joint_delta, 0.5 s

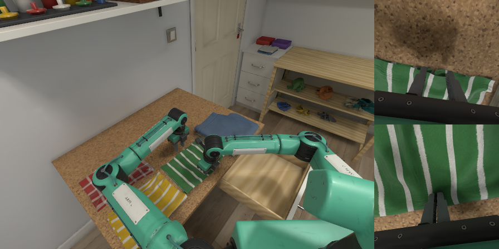R joints 85 -4 -89 88 79 -85 46, 503 188 795, 10 10 -99, 71 -70 0, 4. L joints 81 50 -77 92 82 -97 87, 640 323 825, 3 3 -100, 72 -69 0, 36. Torso joints 471. Base. Camera -14 248 1555, 75 3 -66, 0 -100 -4

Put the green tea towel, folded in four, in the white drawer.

R496500495498496503499503 L482503501483564507487504 T499 B500500500
